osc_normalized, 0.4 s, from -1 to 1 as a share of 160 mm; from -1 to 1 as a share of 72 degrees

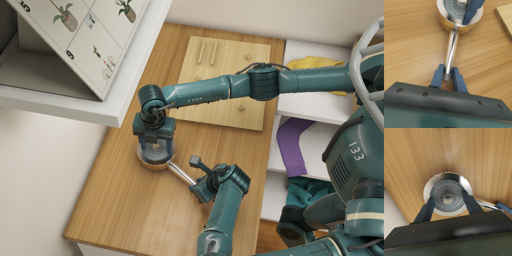R 605 -24 52, 1 -1 -100, -99 -14 -1, 66. L 459 44 22, 52 -26 -81, -43 -90 1, 22. Base. Camera 283 620 1077, 19 -58 -80, -95 -31 0

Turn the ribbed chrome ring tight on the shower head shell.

[0.004, 0.001, -0.001, -0.002, -0.004, -0.047, -0.33, 0.000, 0.000, 0.000, 0.000, 0.000, 0.000, 1.00, 0.000, 0.000, 0.000]
